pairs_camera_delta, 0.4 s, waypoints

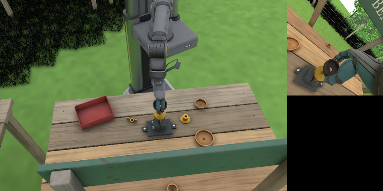R 66 35 937, 3 62 78, -5 78 -62, 49, tips 13 8 105, 21 69 105, 6 70 105. Camera 1740, -3 -62 -78

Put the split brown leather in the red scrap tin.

position x=-8 y=-10 z=-9 rotation rx=+0.1 ry=+0.4 rz=+0.6 grip=-15 thumb thumb_x=+0 thumb_y=+12 thumb_z=-1 index index_x=-1 index_y=-6 index_z=+0 middle middle_x=+0 middle_y=-6 middle_z=-1
